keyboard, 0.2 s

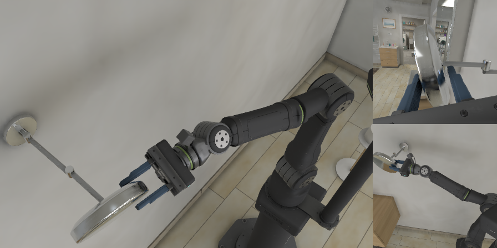R -107 720 347, -75 -6 -66, -61 -34 72, 46. Camera 2258, 0 81 59, 100 0 0

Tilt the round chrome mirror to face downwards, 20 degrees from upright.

> d9 f1 w10 i1 e1 z34
